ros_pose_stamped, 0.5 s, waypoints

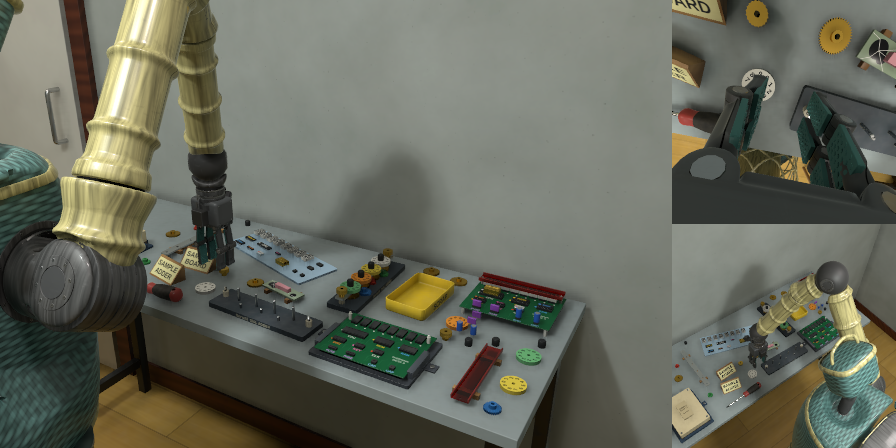R 566 -52 94, 1 0 -100, -12 -99 -1, 44. Base. Camera -484 -908 715, 82 43 -38, 46 -89 0
pose: {position: {x: 0.5661, y: -0.0519, z: 0.0939}, orientation: {x: -0.998, y: 0.059, z: -0.005, w: 0.002}}
gripper: {position: 0.0439}
base: {forward: 0.0000, left: 0.0000, turn_left: 0.000}

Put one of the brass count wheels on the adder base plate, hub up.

pose: {position: {x: 0.6778, y: 0.1150, z: 0.0960}, orientation: {x: -0.998, y: 0.059, z: -0.004, w: 0.003}}
base: {forward: 0.0001, left: 0.0000, turn_left: 0.000}
